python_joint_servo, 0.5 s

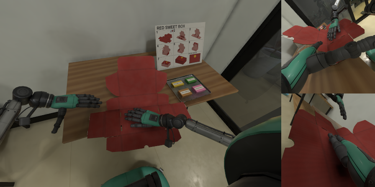R joints -8 51 -23 114 70 -24 -43, 375 -147 658, 21 23 -95, 58 75 31, 29, tips 55 104 74, 27 143 97, 4 154 101, -18 144 98, -40 123 85. L joints 37 29 -25 79 87 -84 -76, 492 128 740, -6 -26 -96, 4 97 -26, 96, tips 122 -1 32, 27 -144 97, 5 -153 102, -18 -145 98, -39 -123 85. Torso joints 203. Base. Head -20 41. Camera 151 -28 1245, 58 -25 -77, -33 -94 6
right.servo_j([-0.147, 0.896, -0.405, 1.998, 1.227, -0.411, -0.758])
right.gripper.move(0.029)
right.move_thumb(0.055, 0.104, 0.074)
right.move_index(0.027, 0.143, 0.097)
right.move_middle(0.004, 0.154, 0.101)
right.move_ring(-0.018, 0.144, 0.098)
right.move_little(-0.040, 0.123, 0.085)
left.servo_j([0.649, 0.506, -0.439, 1.381, 1.518, -1.474, -1.329])
left.gripper.move(0.096)
left.move_thumb(0.122, -0.001, 0.032)
left.move_index(0.027, -0.144, 0.097)
left.move_middle(0.005, -0.153, 0.102)
left.move_ring(-0.018, -0.145, 0.098)
left.move_little(-0.039, -0.123, 0.085)
torso.move(0.203)
base.move(0.000, 0.000, 0.000)
head.move(-0.341, 0.722)

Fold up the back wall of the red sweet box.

right.servo_j([-0.120, 0.872, -0.415, 1.979, 1.128, -0.499, -0.671])
right.gripper.move(0.014)
right.move_index(0.026, 0.135, 0.105)
right.move_middle(0.004, 0.137, 0.117)
right.move_ring(-0.018, 0.140, 0.102)
left.servo_j([0.607, 0.611, -0.453, 1.664, 1.485, -1.542, -1.093])
left.move_thumb(0.122, 0.000, 0.032)
left.move_middle(0.004, -0.153, 0.102)
left.move_ring(-0.018, -0.144, 0.098)
